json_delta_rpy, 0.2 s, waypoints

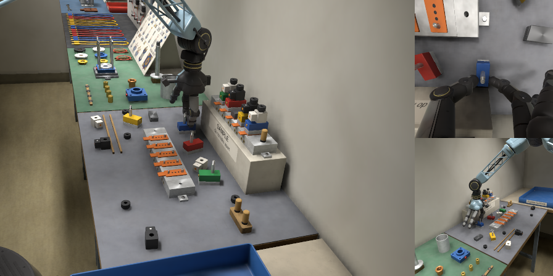R 790 -217 54, 1 0 -100, 41 91 0, 21, tips 0 -23 176, 30 124 157, 0 21 178, -30 120 161. Camera -73 -1199 681, 62 63 -47, 74 -66 9

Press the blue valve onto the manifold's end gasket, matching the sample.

{"arm": {"position": {"x": -0.1, "y": -0.1, "z": 0.2}, "rotation": {"roll": 0.0, "pitch": -0.1, "yaw": 0.0}, "grip": 0.13, "thumb": {"thumb_x": 0.0, "thumb_y": 0.7, "thumb_z": -0.5}, "index": {"index_x": 0.0, "index_y": 0.8, "index_z": -0.4}, "middle": {"middle_x": 0.0, "middle_y": -0.8, "middle_z": 0.1}, "ring": {"ring_x": 0.0, "ring_y": 4.7, "ring_z": -4.6}}}
